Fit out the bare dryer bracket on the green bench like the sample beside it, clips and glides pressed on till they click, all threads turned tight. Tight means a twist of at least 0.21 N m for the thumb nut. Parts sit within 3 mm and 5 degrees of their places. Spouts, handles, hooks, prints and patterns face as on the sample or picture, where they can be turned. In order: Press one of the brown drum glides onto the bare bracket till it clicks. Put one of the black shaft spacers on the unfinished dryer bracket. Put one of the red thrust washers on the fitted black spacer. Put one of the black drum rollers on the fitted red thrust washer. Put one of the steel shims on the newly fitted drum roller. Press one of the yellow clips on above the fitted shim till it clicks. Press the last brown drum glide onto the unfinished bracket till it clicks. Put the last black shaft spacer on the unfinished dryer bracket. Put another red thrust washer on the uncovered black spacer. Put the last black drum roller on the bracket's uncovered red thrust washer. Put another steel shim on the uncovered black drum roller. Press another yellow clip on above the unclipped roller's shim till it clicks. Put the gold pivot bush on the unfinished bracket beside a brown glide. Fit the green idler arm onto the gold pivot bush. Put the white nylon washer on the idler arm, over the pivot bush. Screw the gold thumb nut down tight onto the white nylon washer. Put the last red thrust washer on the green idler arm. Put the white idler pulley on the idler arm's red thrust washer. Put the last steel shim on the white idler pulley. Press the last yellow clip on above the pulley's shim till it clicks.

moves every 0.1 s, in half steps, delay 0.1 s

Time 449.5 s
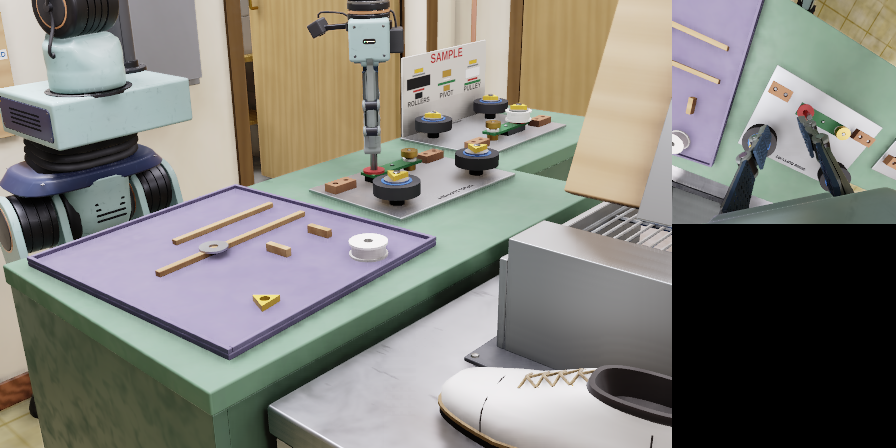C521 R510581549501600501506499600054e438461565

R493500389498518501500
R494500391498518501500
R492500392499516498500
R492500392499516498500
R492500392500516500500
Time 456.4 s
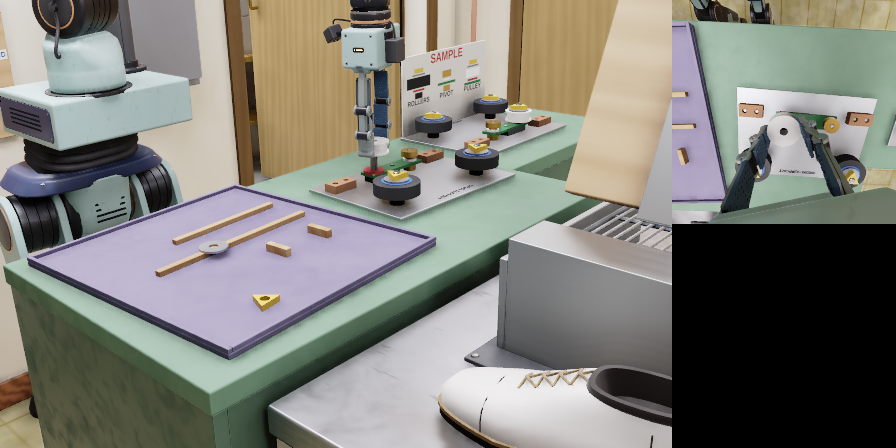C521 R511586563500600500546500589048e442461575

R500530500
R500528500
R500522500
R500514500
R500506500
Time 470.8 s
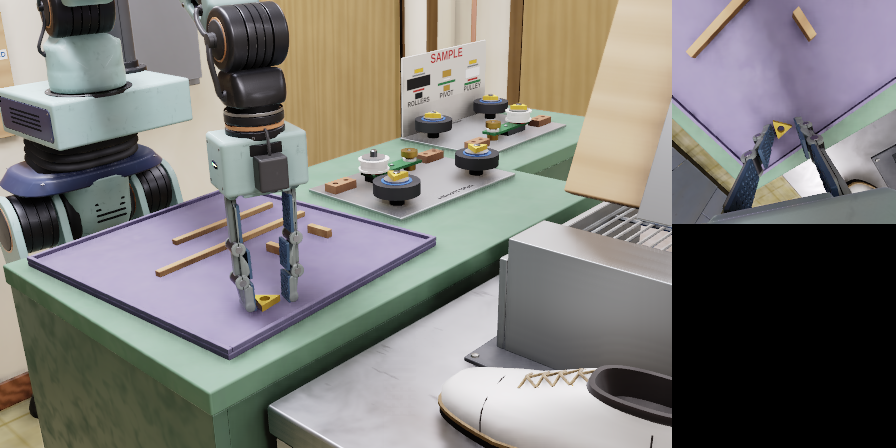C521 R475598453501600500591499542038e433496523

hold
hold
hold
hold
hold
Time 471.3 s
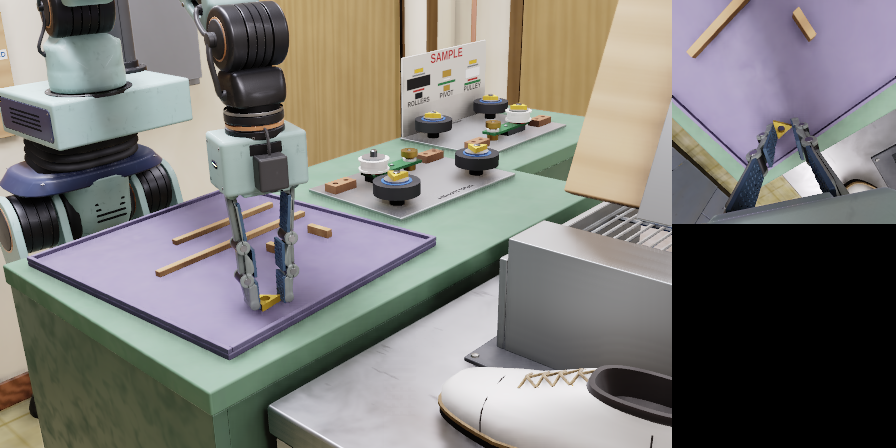C521 R475598453501600500591499542027e433496523

R500480500
R499458503500502500500
R505432516
R511420533501504502500
R521430560501504502500
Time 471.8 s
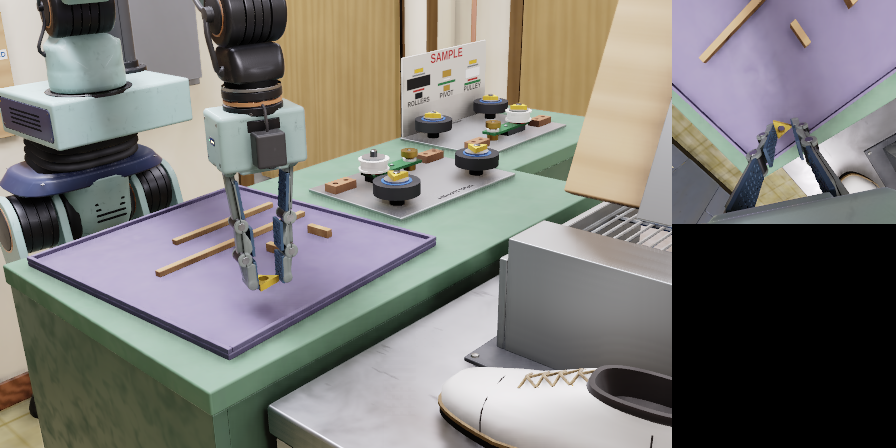C521 R476590454501600500591499542027e432491526

R525460583501504502500
R531482596500506500500
R533494599
R532500598503504501500
R532500598503506501500
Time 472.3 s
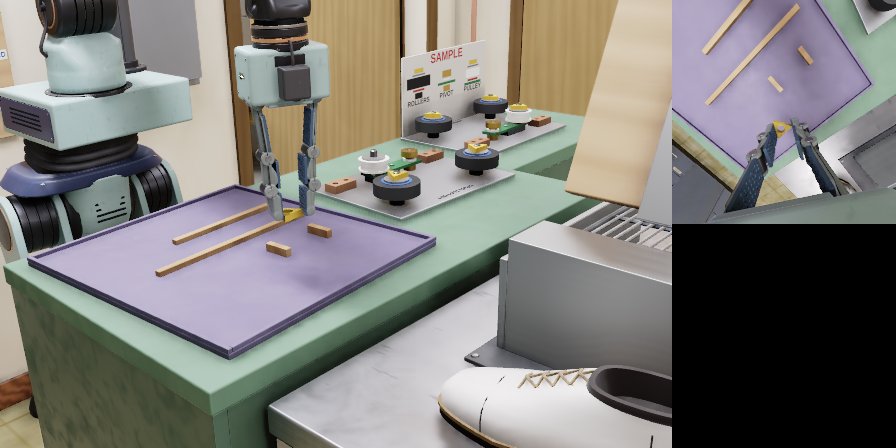C521 R483579476501600499593500538027e433473541

R532500598
R533500599500504500500
R533500599500506500500
R533500599
R532500598503504501500
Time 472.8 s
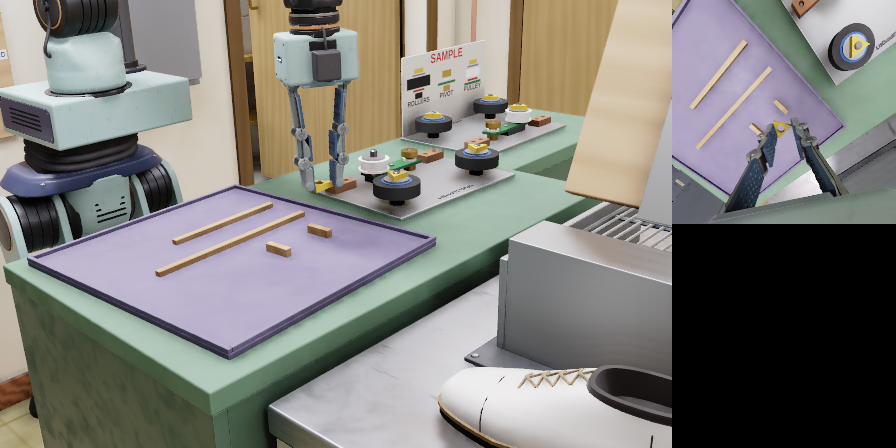C521 R492579503501600499594500533027e436464555

R535500598503504501500
R533500599502504499500
R533498599500506500500
R533500599
R532500598500504500500
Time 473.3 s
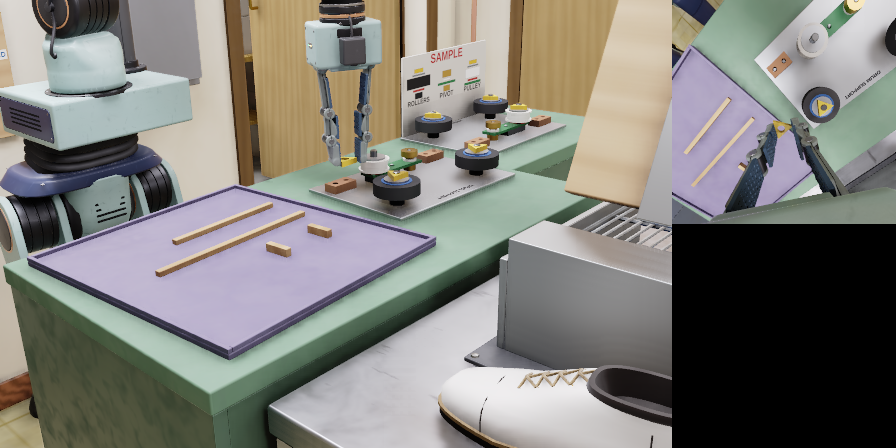C521 R501579530500600500596500529027e438460568

R532500598502506499500
R531500596
R529504585502504499500
R526510573502504499500
R518518548503504501500
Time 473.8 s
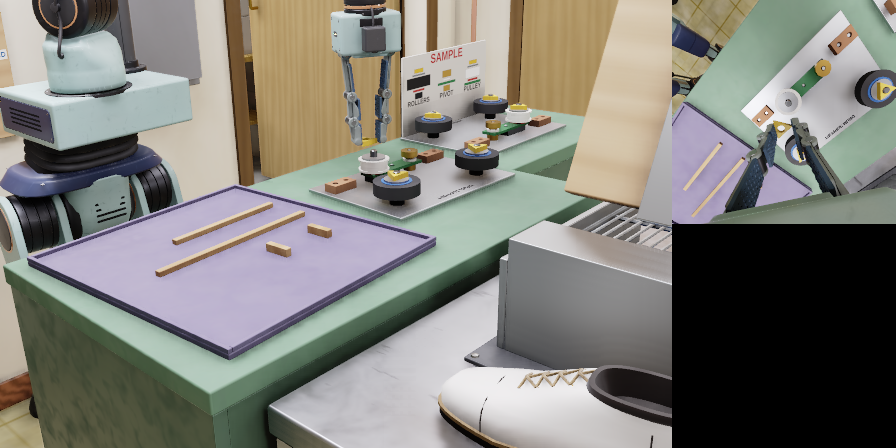C521 R509579556500600500597500525027e441458580

R507522524
R502516508500502500500
hold
hold
hold
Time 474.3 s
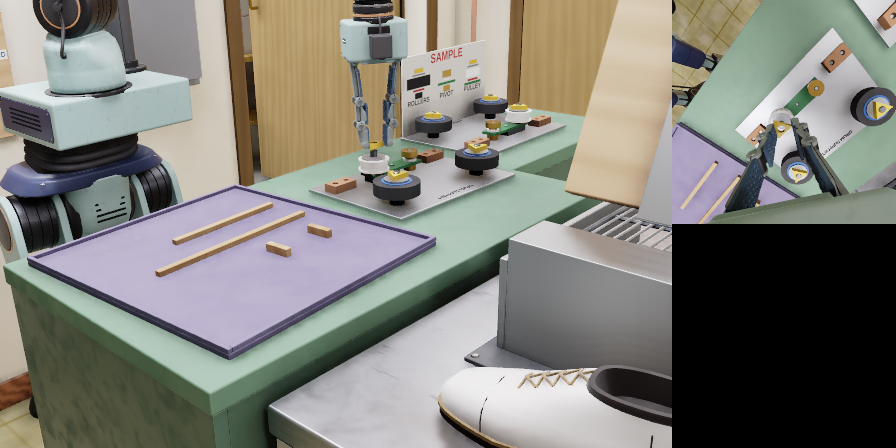C521 R512583563500600500597500522027e444460582

hold
R500504500
R500508500
R500512500
R500512500
R499512498
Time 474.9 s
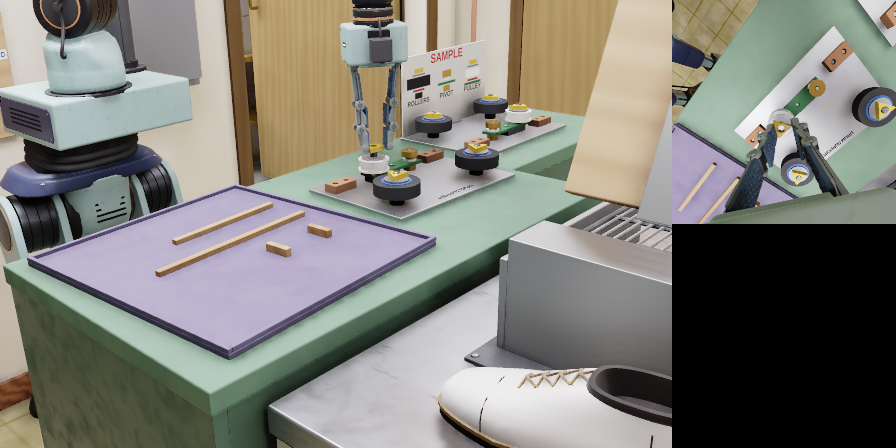C521 R512585563500600500597500522027e444461582

R499508498
R500504500
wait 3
R500502500
R500506500
R500510500
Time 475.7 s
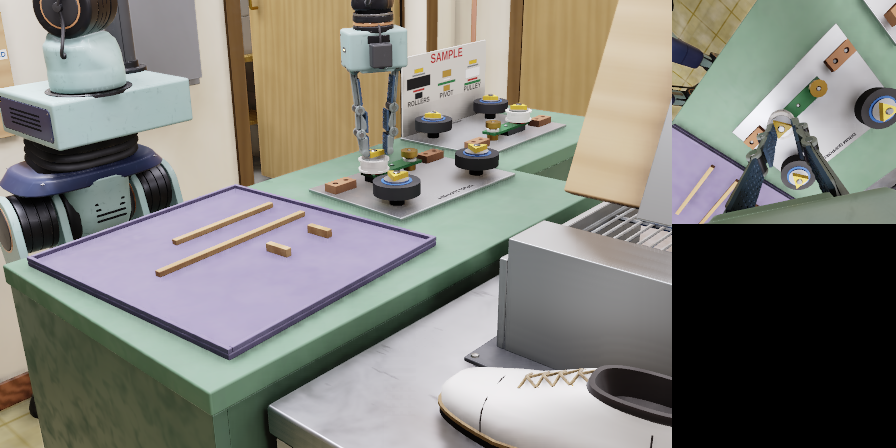C521 R512587563500600500597500522027e445462582

R500514500
R500518500
R500522500
R500526500
R499528498
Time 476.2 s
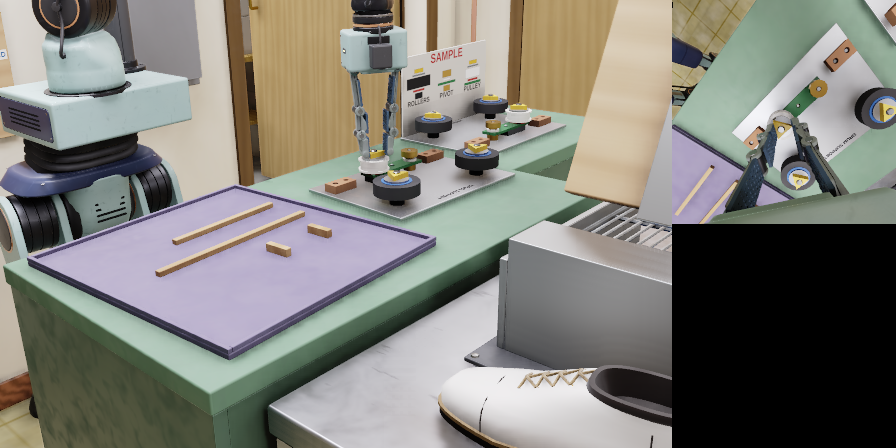C521 R512587563500600500597500522027e446462582

R499532498
R499538498
R499542498
R503502498
R502500499
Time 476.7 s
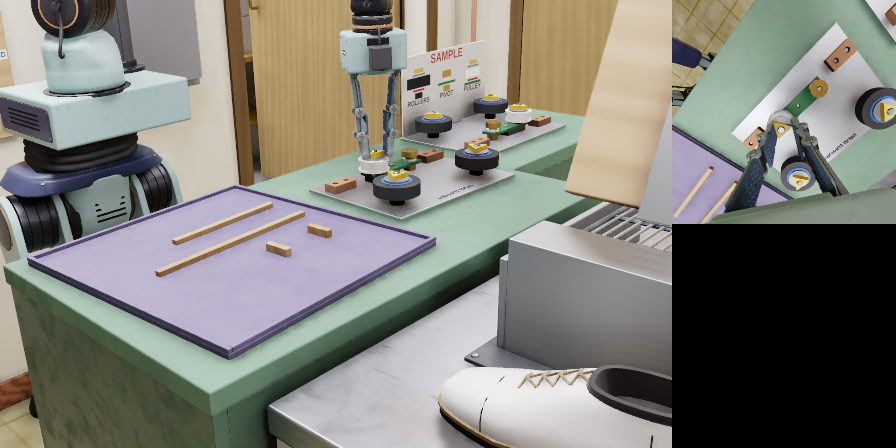C521 R512588563501600500597500522027e446462581

R502500499
hold
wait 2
R500498500
hold
hold
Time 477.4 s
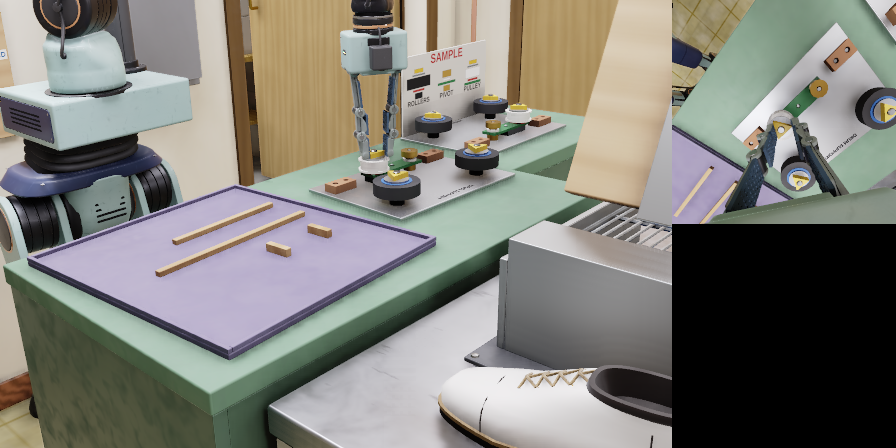C521 R512588563500600500597500522026e446462582

hold
hold
R500496500500500500510
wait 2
R500502500
R500488500
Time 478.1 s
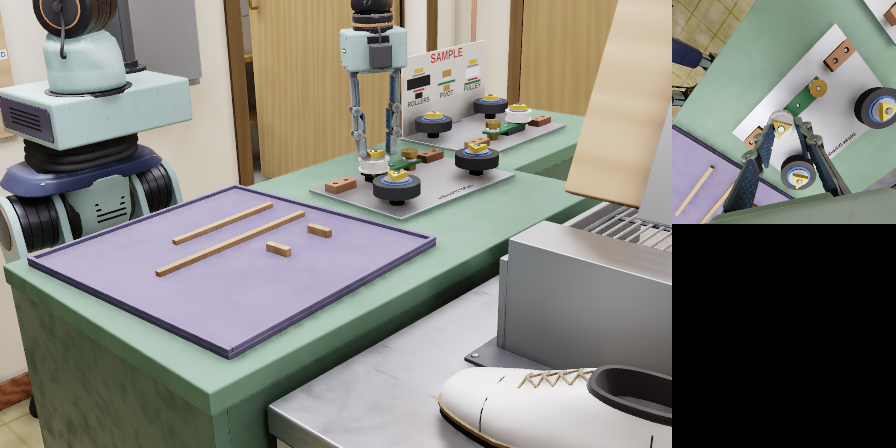C521 R512587563501600500597499522037e445462582

R500460500
R496432500
R488416503
R480408505
R470410509
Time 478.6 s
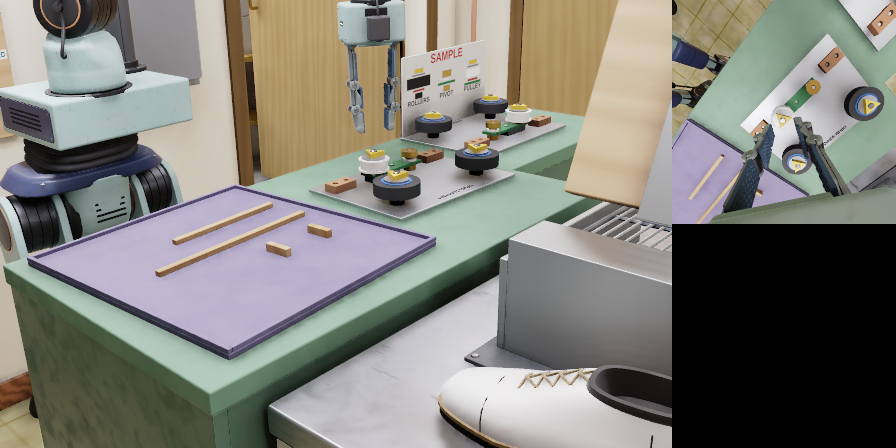C521 R511574563501600500597499522037e439456583

R466418509
R468430508
R475456506
R490482504
hold
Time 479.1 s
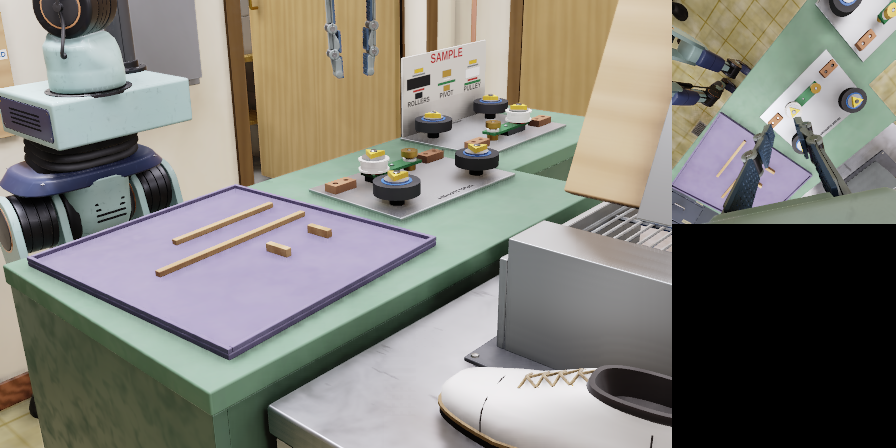C521 R503554566501600500597499522037e424448586

hold
hold
hold
hold
hold
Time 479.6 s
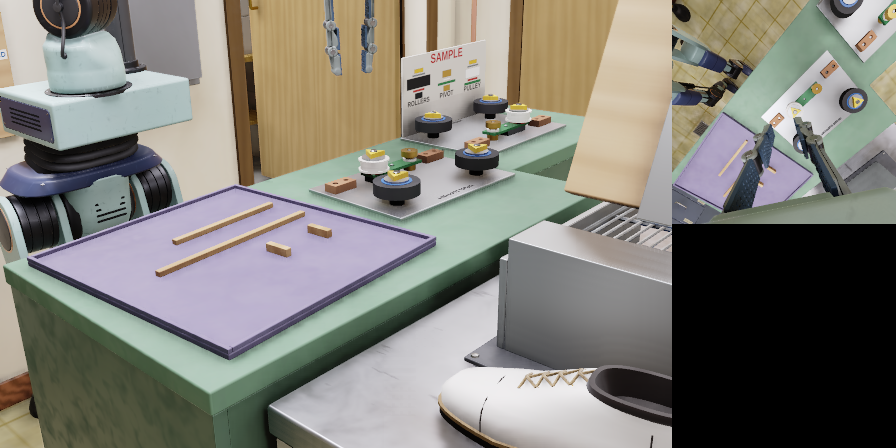C521 R503553566500600500597500522037e424448586

hold
hold
hold
hold
hold
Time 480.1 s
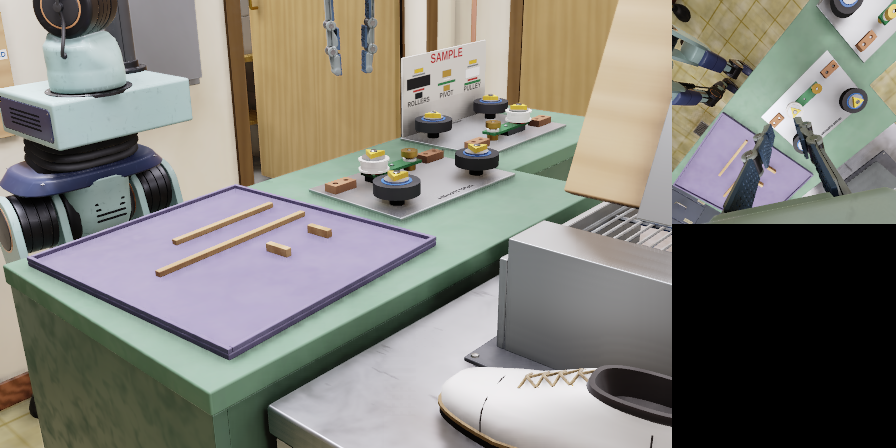C521 R503553566500600500597500522037e424448586

done
